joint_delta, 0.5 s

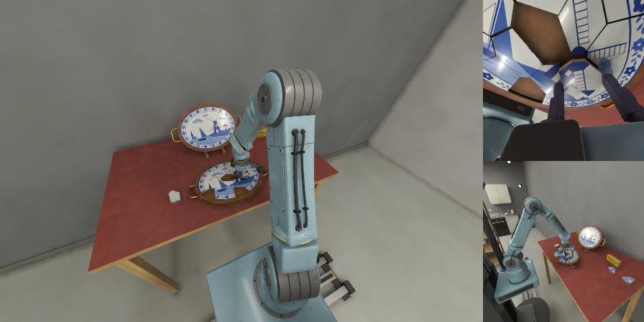R joints 17 26 13 122 -21 39 -57, 474 -44 51, 0 0 -100, 78 -62 0, 54. Torso joints 474. Base. Camera 15 152 626, 66 -29 -69, -40 -92 0

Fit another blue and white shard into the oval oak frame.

R494510493507499475515498 B500500500
